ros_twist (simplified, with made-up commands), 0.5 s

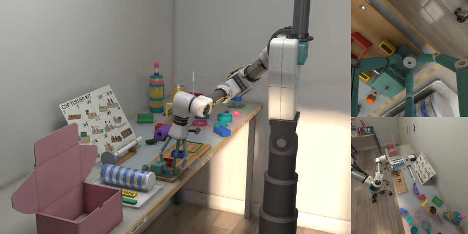R 452 -101 48, 17 -1 -99, -13 99 -4, 33, tips 0 -23 199, 20 12 200, -20 11 199. Base. Camera -169 1740 869, 30 -91 -30, -95 -32 0

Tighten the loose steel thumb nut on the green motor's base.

twist: {linear: {x: -0.001, y: -0.001, z: -0.006}, angular: {x: -0.09, y: 0.00, z: 0.51}}
gripper: {position: 0.033}
thumb: {thumb_x: 0.000, thumb_y: 0.000, thumb_z: 0.000}
index: {index_x: 0.000, index_y: 0.000, index_z: 0.000}
middle: {middle_x: 0.000, middle_y: 0.000, middle_z: 0.000}
cmd_vel: {linear: {x: 0.000, y: 0.000}, angular: {z: 0.000}}
